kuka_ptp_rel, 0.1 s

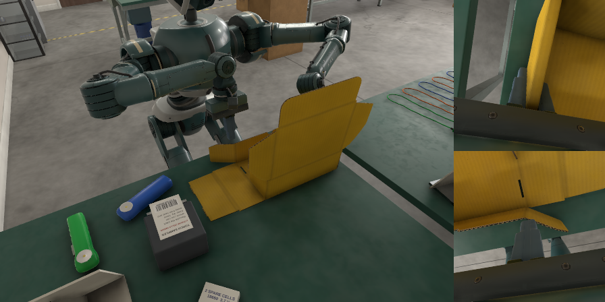R joints 106 34 -92 123 -84 89 -84, 367 -88 907, 16 -1 -99, -11 -99 0, 0. L joints 100 43 -107 111 71 -67 66, 504 154 822, 40 -5 -91, -13 -99 0, 9. Torso joints 265. Base. Camera 969 -480 1441, -65 41 -64, 56 83 -5

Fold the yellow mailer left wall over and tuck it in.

R: PTP_REL {A1 -1.18, A2 1.75, A3 -0.42, A4 3.48, A5 -0.28, A6 -0.89, A7 1.81}
L: GRIP(0.0)
